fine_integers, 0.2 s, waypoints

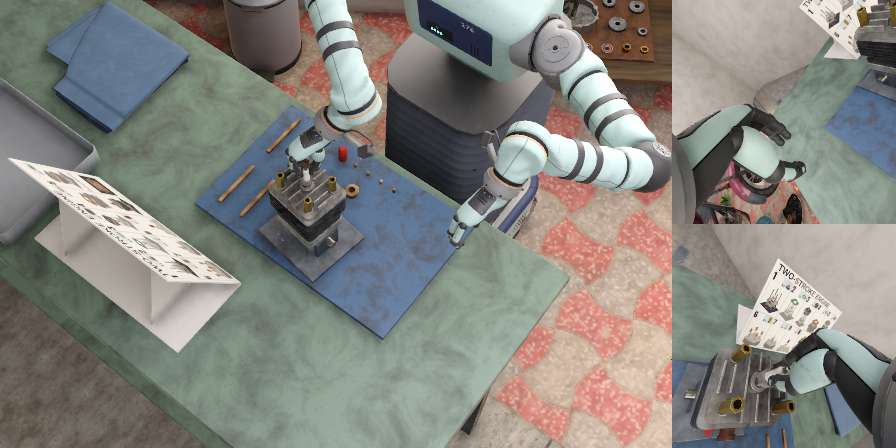R 607 -7 267, 1 -1 -100, 79 -62 1, 1, tips 13 30 105, 13 50 105, 6 38 53. L 538 306 286, 0 1 -100, -99 17 0, 34, tips 13 -16 104, 17 -63 105, 4 -63 105. Base. Camera 1276 623 1719, -37 -31 -87, -62 79 -2
60652,-666,26679,28145,13740,30,118,1299,3027,10462,1345,4982,10533,572,3827,5289,53823,30597,28552,-20171,23999,21,3421,1292,-1596,10404,1748,-6298,10541,357,-6256,10510,0,0,0

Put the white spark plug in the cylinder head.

60640,-662,26230,28145,13748,25,0,1387,4209,10082,1520,3834,10141,571,3827,5276,53835,30600,28548,-20171,23999,20,3414,1283,-1573,10403,1743,-6298,10495,360,-6180,10507,-1,5,3
